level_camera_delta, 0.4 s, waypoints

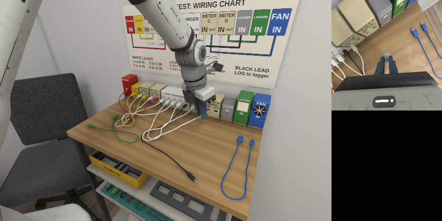R 112 319 518, 22 97 14, 51 0 -86, 12. Base. Camera 398, -2 50 87, 100 5 0

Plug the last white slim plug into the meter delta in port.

R523513551500446500488 B500500500
